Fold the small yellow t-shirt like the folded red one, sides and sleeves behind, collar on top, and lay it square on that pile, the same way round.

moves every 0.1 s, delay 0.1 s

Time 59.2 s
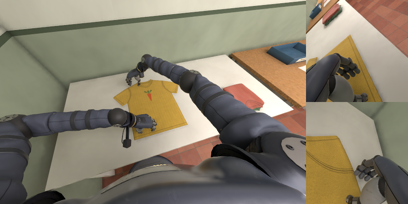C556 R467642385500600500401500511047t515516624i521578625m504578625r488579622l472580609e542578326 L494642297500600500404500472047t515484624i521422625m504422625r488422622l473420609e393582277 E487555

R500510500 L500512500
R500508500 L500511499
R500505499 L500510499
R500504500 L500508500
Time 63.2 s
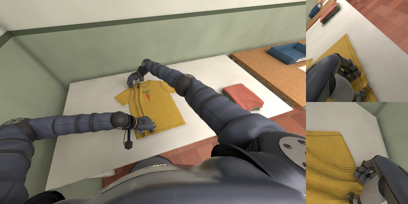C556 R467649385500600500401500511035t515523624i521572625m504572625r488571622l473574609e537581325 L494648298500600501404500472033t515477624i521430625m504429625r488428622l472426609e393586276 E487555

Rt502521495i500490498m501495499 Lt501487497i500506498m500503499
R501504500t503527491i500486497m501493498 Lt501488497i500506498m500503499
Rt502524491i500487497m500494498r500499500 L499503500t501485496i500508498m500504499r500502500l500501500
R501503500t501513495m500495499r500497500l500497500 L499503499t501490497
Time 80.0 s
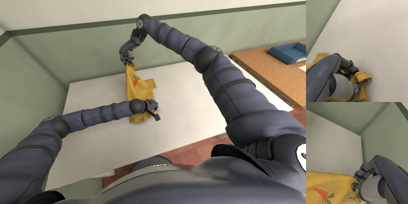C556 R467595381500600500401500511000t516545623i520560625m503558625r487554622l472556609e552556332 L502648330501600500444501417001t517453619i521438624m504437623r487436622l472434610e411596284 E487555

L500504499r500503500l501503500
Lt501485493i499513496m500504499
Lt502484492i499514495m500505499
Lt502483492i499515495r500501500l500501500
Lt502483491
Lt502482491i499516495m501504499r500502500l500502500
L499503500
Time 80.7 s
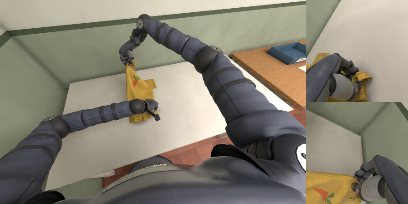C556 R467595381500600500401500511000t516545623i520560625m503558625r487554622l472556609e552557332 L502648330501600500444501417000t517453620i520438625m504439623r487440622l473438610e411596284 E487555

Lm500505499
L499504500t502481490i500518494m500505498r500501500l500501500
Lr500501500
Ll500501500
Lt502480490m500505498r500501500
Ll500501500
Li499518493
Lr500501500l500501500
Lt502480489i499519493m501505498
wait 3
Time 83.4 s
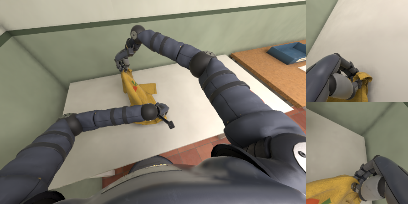C556 R459604375500600500401500511000t516545623i520560625m503558625r487554622l472556609e549561331 L518644318499600500440499420000t516453621i519438626m504442624r487444621l473442610e422598287 E487555

R496520493 L514502489500501500500e512502503
R496520494500499500500 L512502491
R497520494 L511501492500501500500
R496520494 L510501493
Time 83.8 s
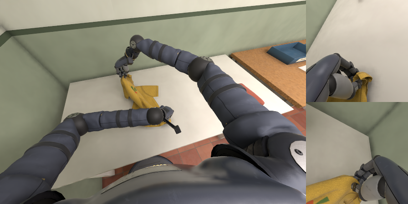C556 R458613372500600500400500509000t516545623i520560625m503558625r487554622l472556609e548565330 L523644314499600500439499421000t516453621i519438626m504442624r487445621l472443610e427599288 E487555

R496520494e500508498 L509501494500501500500
R496520494500499500500e499507498 L507501494
R497520495 L506501496
R496520495 L505500497500501500500
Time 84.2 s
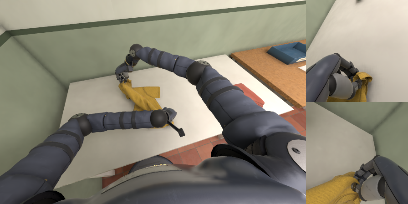C556 R456621370500600500400500508000t516545623i520560625m503558625r487554622l472556609e548569330 L527644311499600500438499421000t516453621i519438626m504442624r487445621l472443610e431600288 E487555

R495520496501499500500 L503500498
R495520496 L502500499
R494520495 L501500499
R494520496 L501500499
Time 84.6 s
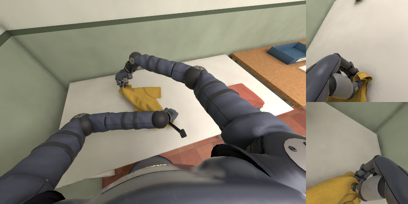C556 R454630368500600500400500508000t516545623i520560625m503558625r487554622l472556609e546574328 L528644311499600500438499422000t516453621i519438626m504442624r487445621l472443610e432601288 E487555

R494520496 L501500499
R494518497
R494517497 L501500500
R496513498
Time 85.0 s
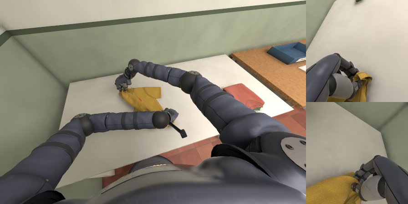C556 R451639366500600500400500507000t516545623i520560625m503558625r487554622l472556609e542579326 L529645310499600500438499422000t516453621i519438626m504442624r487445621l472443610e432601288 E487555

R497509498
R498504499
hold
hold
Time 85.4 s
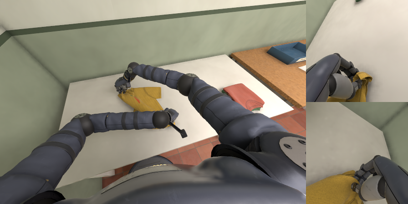C556 R450642366500600500400500508000t516545623i520560625m503558625r487554622l472556609e540581325 L529645310499600500438499422000t516453621i519438626m504442624r487445621l472443610e433601288 E487555

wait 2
Rt502515492i501488495m501497498r500504500l500504501
Rt500494500i501502499m501507500r500511500l499511501
Rt499479502i501512500m501513501r500515500l500514500
Rt499476502i500514500m500513500r501510499
Ri500511501r500509500l501508499
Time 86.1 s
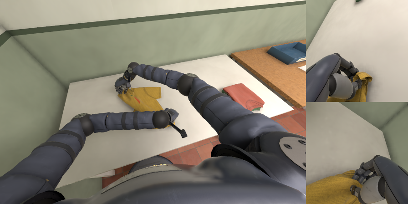C556 R450642366500600500400500508018t515533624i521566625m504567625r487566622l472568610e540581325 L529645310499600500438499422000t516453621i519438626m504442624r487445621l472443610e433601288 E487555

Rt500492500i500504500m500503500l501506499
Rt500498500
Rt500497500i500502500m500503500r500504500l500505500
R500497500t500493500i500507500m500508500r500508500l500506500
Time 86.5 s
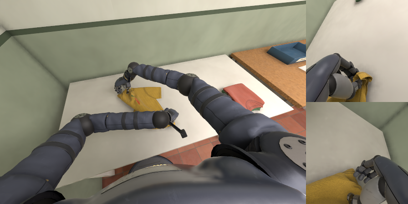C556 R450642366500600500400500508037t515520624i521573625m504573625r487573622l473575609e540581325 L529645310499600500438499422000t516453621i519438626m504442624r487445621l472443610e433601288 E487555

R501492500m500507500l500506500
R502484500l500505500e506489505
R504480501
R512483504499497500500
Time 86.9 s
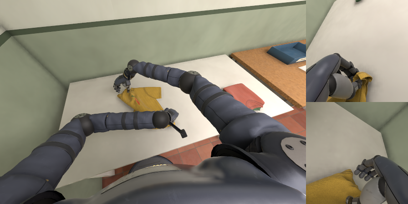C556 R451637366500600501400500508051t515514624i521580625m504580625r487580622l473582609e542578326 L529645310499600500438499422000t516453621i519438626m504442624r487445621l472443610e433601288 E487555

R521491508499494500500
R527497511500493500500
R530500512500494500500
R530501513500494500500
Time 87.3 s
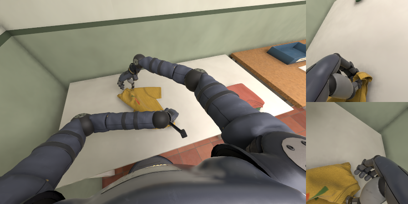C556 R460634370500600500400500499051t515514624i521580625m504580625r487580622l472583609e547577327 L529645310499600500438499422000t516453621i519438626m504442624r487445621l472443610e433601288 E487555

R530503513499494500500
R528506512499493500500
R525511510500493500500
R517517507500494500500e499504498
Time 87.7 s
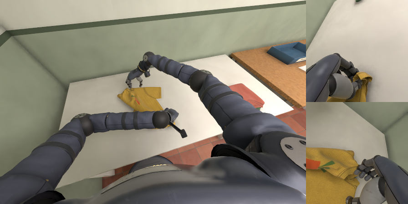C556 R473636375500600500401500489051t515514624i521580625m504580625r487580622l472583609e553578327 L529645310499600500438499422000t516453621i519438626m504442624r487445621l472443610e433601288 E487555

R509521504500496500500e495504497
R504517501
R502511500500499499500
hold
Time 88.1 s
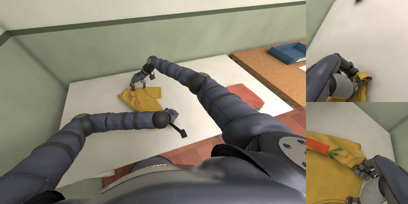C556 R477644377500600499401500484051t515514624i521580625m504580625r487580622l472583609e552581327 L529645310499600500438499422000t516453621i519438626m504442624r487445621l472443610e433601288 E487555

hold
R500500500
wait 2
R500504500
R500508500
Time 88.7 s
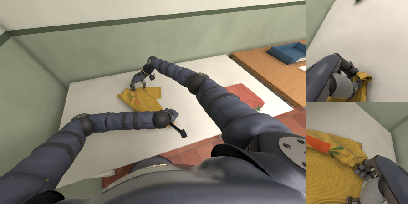C556 R477644377500600500401500484051t515514624i521580625m504580625r487580622l472583609e551581326 L529645310499600500438499422000t516453621i519438626m504442624r487445621l472443610e433601288 E487555

R500509501
R500508501
R500507501
R499506500
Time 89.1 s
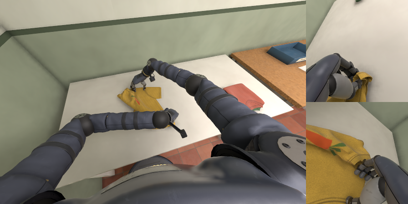C556 R477648377500600499401500484051t515514624i521580625m504580625r487580622l472583609e549583326 L529645310499600500438499422000t516453621i519438626m504442624r487445621l472443610e433601288 E487555

R500506500
R501505500500500500500
hold
Ri500501501m500502501
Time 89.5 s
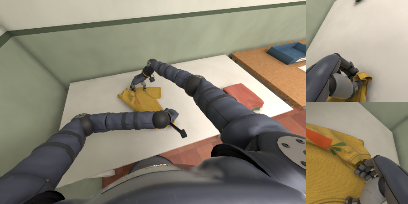C556 R476648378500600500401500484051t515513624i521579625m504579625r487580622l472583609e548583326 L529645311499600500438499422000t516453621i519438626m504442624r487445621l472443610e433601289 E487555

hold
hold
Rt500501501i500502500
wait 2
R500505500t500504500i500498500m500499500r500494500l500494500
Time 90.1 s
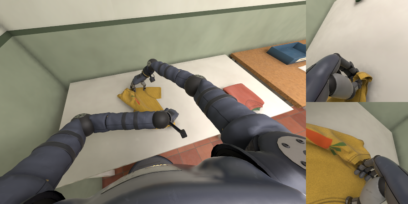C556 R477648378499600500401499484052t515513625i521580626m504580625r487580622l472583609e548583326 L529645311499600500438499422000t516453621i519438626m504442624r487445621l472443610e433601289 E487555

R500504500t500510499i500494500m500497500
Rt501517497i500490499m500496499l500495500
Rt501518497i500490498m500495499r500497500l500497500
Rt501515497i500490498m500494499r500496500l500495500
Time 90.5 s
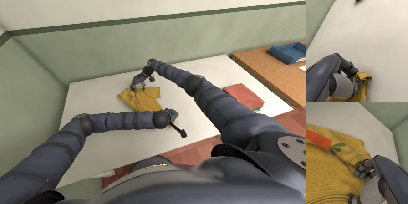C556 R476648377500600500401500484036t516524623i521574625m504577625r487575622l472577609e548583326 L529645311499600500438499422000t516453621i519438626m504442624r487445621l472443610e433601288 E487555

R502504500t500505499i500494499m500495500r500495500l500494500
Rt499500500i500497500r500495500l500495500
Rt499496502m500498501r500495500l500496500
Rt499495502i500500501l500497500
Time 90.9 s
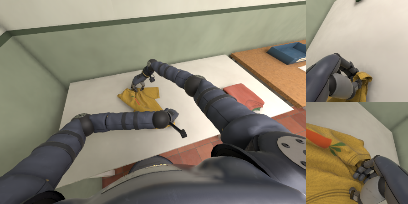C556 R476648377499600500401499484022t516532622i521568624m504571624r487569622l472570609e548583326 L529645311499600500438499422000t516453621i519438626m504442624r487445621l472443610e433601288 E487555

R502504500t499495502r500497500
R502505500r500499500
Rt499495501i500502501r500502500l500502500
Rt499498501i500501501m500501501r500500499l500499500
R502505501t500502500i500499500m500499500
Rt500510498i500495499m500497500r500498500
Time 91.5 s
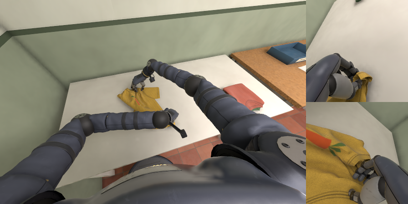C556 R476648378499600500401499484024t516529624i521567625m504570625r487566621l472568609e548583326 L529645311499600500438499422000t516453621i519438626m504442624r487445621l472443610e433601288 E487555

R502505500t501518495i500490498m500494499r500498500l500498500
Rt502526490i499486496m500492498
Rt502521491i499487496m500493498r500497500l500497500
Rt502516492i499488496m500494498r500496500l500497500
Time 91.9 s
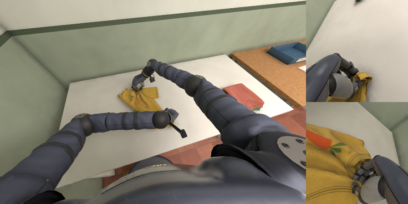C556 R476649377499600500401499484001t517546619i521560624m504564623r487564621l472566609e548583326 L529645311499600500438499422000t516453621i519438626m504442624r487445621l472443610e433601288 E487555

Rt502514493m500495499l500497500 L500500500
R501504501t502513494i500489496l500498500
R501505501t501511496i500490497r500498500l500498500
Rt501508497i500491498m500497500l500498500
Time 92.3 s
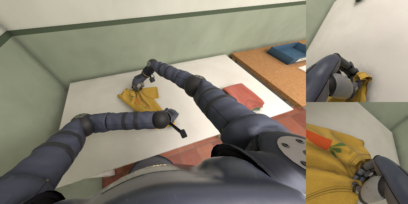C556 R476649377499600500401499484000t517546620i520560624m504562623r487561621l472563609e548583326 L529645311499600500438499422000t516453621i519438626m504442624r487445621l472443610e433601288 E487555

Rt500506498i500492498m500498500
Rt501512495i500489497m500496499r500498500l501498500
Rt501512495m500496499
Rt502518491i499486495m500494498
R502505500t502520490i499485494m500493498r500499500l500499500
Ri499484494
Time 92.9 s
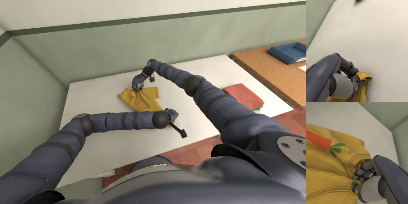C556 R476648378499600500401499484000t517545620i521560624m504560624r487558621l473560609e548583326 L529645311499600500438499422000t516453621i519438626m504442624r487445621l472443610e432601288 E487555

Rt502520490r500499500l500499500
Rt502521489i499483494m501495498r500499500l500499500
Rr500498500l500498500
Ri500482493m501495498
Rt503521489m500495498
Rl500499500
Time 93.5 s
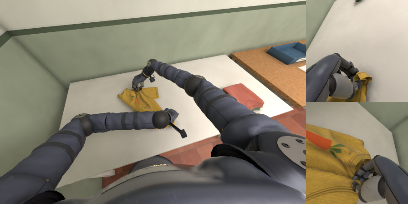C556 R476648378499600500401499484000t517546621i521560625m504557623r487555621l473557609e548583326 L529645311499600500438499422000t516453621i519438626m504442624r487445621l472443610e433601288 E487555

Rt502521489i498482493m500495498r500499500
Rt502522489
Ri498481493
hold
Rt502522488m500495498r500499500l500499500
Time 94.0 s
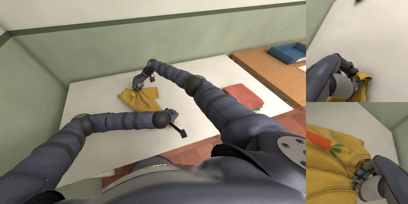C556 R476648378499600500401499484000t517547621i522560625m504556623r487554621l472557609e548583326 L529645311499600500438499422000t516453621i519438626m504442624r487445621l472443610e432601289 E487555

R501505499i498480492
R501504499 L500499500
R502501499r500499500l500499500 L500496501
R502498499t502523488 L500494501
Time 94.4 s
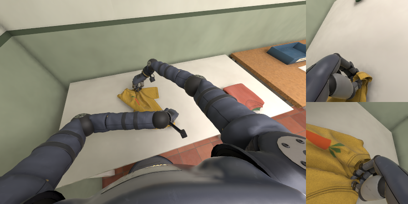C556 R476648378499600500401499484000t518547621i524559626m504554623r487553621l472556609e548583326 L529644310499600500438499422000t516453621i519438626m504442624r487445621l472443610e433601288 E487555

R503493499500500499500 L500492501
R503488499m501496499 L500489501
R504484500500501499500i496479492m501495499r500499500l500499500 L500487501500500499500
R504483500500502499500 L500486500
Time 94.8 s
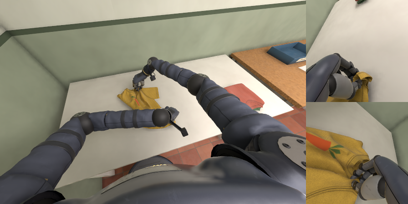C556 R478645377500600500401500484000t518549621i524560626m504555623r487553621l472555609e551582326 L529640311499600500438499422000t516453621i519438626m504442624r487445621l472443610e433600289 E487555

R505483501500502500500 L500485501
R507484502500502500500t501523487m500494497r500499500l500499500 L501485501500501500500
R507483502500502500500 L502486500
R507483502500503500500 L501486500e502490506
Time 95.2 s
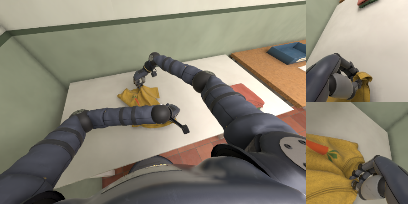C556 R481637378501600500401501487000t518549621i526558626m504554624r487552621l472554609e556579327 L529634311500600500437500422000t516453621i519438626m504442624r487445621l472443610e433597291 E487555

R508484502 L501486500
R509485502500502500500 L501487500500501500500
R509485502500503500500 L501487501
R510485503 L501486501
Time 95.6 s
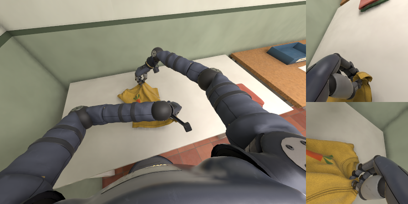C556 R484630379501600500400501491000t518549621i526558626m504554624r487551621l472553609e562576328 L529628311500600500436500423000t516453621i519438626m504442624r487445621l472443610e433594293 E487555

R510486504500502500500 L501487500500501501500
R510486504499502500500e509491501 L501488500
R511486504500502500500e511490501 L502487501500501500500
R512487504500502500500 L502487501
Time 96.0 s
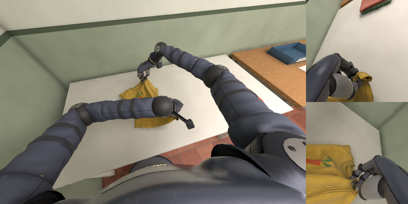C556 R489624381501600500400501494000t518549621i526558626m504554624r487551621l472553609e566573329 L530622312500600500436500424000t516453621i519438626m504442624r487445621l472443610e435591295 E487555

R512488504500502500500 L501488500
R512487505500503500500 L501489500500501500500
R512487505 L502489500
R513489505500502500500 L502490500
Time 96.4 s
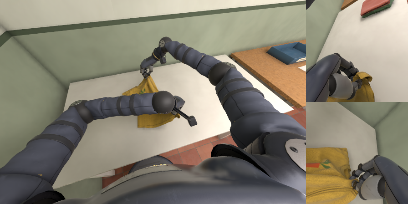C556 R494618383501600500400501498000t517549621i526558626m504554624r487551621l472553609e571570329 L531617312500600500434500424000t516453621i519438626m504442624r487445621l472443610e436589296 E487555

R512490506500502500500 L501490501
R512491506500502500500 L501491501500501500500
R510492505 L501492500e501492504
R508493503500501500500 L501494500e500489505
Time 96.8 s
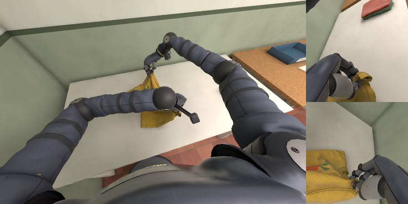C556 R499614385501600500400501501000t517549621i526558626m504554624r487551621l472553609e574568328 L531613312500600500434499425000t516453621i519438626m504442624r487445621l472443610e437586297 E487555

R506495502500501500500 L501496500e499490504
R504497502 L501497500e498489504
R502499501 Le498491503
hold
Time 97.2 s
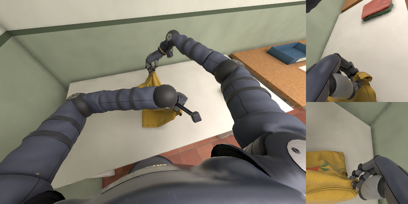C556 R502612386501600500400501502000t517549621i526558626m504554624r487551621l472553609e575567328 L532611312500600500434500425000t516453621i519438626m504442624r487445621l472443610e436582299 E487555

hold
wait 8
R501498500t501520489i494481492m501495498 L500499500t502480490i501520493
R502496501500501500500t501517491i494483493m501496498 L501497500t502483492i501518494m500504499
R505493501t500514493i494485494m501497499 L501494499t501486494i500516495m500503499e500492503
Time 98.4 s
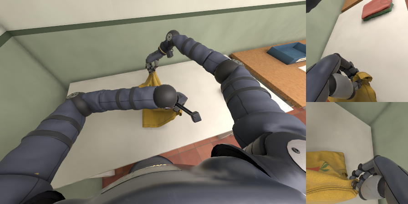C556 R502612386501600500400501502000t517549621i526558626m504554624r487551621l472553609e575567328 L532611312500600500434500425000t517453621i520438626m504442624r487445621l472443610e436581300 E487555

R507491501t500512495m500497499 L501492499500501500500t500487494r500501500l500501500e499487505
R508488501500501500500t501511495i496486495 L502490500t500488495i498515495e500485505
R508486502t501510495m500498499 L502489500t500489495e501484505
R509485503500501500500t501510496 L502488500500501500500i499514495e499482505
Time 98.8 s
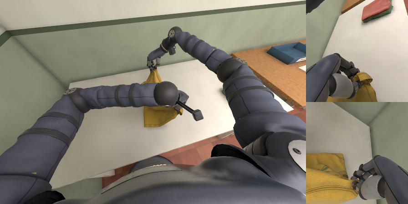C556 R504608387501600500400501503000t516549621i522559626m504554624r487551621l472553609e577565328 L532608312500600500433500426000t517453622i521438626m504442624r487445621l472444610e436576301 E487555

R510486502500501500500t501509496 L502489500t500490495e500484504
R510486502500501500500i499486495 L502488500t500490496m500502499e501484504
R509486502500501500500 L502488500e502485503
R509486502500501500500 L502488500500501500500t500490496e500484503
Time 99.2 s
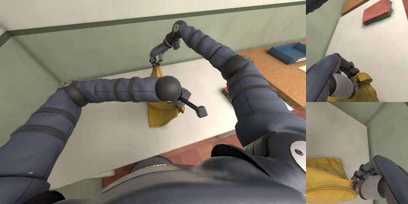C556 R509602388501600500400501505000t516549621i522560627m504554624r487551621l472553609e580562328 L533603312500600500433500426000t517453622i521439626m504442624r487446621l472444610e437569303 E487555

R509486502500501500500 L502489500e499482503
R509487502500501500500t500508496 L502489500500501500500t500491496i500513495e500485502
R509486502500501500500 L502488500e499483502
R509488501500501500500 L502490500i499513496e499482502
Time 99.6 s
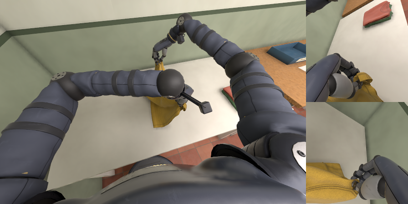C556 R513596389500600500400500506000t517549621i523560627m504554624r487551621l472553609e582560327 L534598312500600500432500427000t517453622i521439626m504442624r487446621l472444610e437562304 E487555

R508489501 L501492500e501486501
R505491501500501500500 L501493500500501500500e500486501
R503495501e501496500 L501496499e499489501
Le500494500
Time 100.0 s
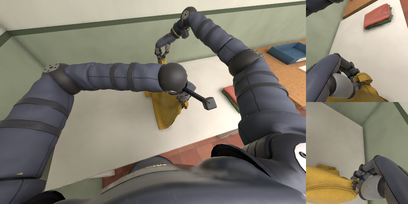C556 R516591390500600500400500508000t517548621i523559626m504554624r487551621l472553609e583557327 L535593313500600500431500428000t516454622i521439626m504442624r487446621l472444610e437554305 E487555

L500499500
hold
hold
hold
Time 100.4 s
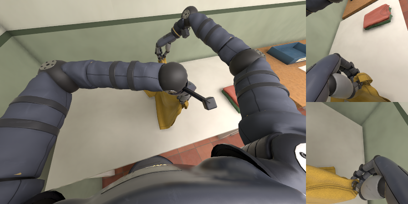C556 R516591390500600500400500508000t517548621i523559626m504554624r487551621l472553609e584557327 L535594312500600500431500428000t516454622i521439626m504442624r487446621l472444610e437553305 E487555

hold
hold
hold
hold
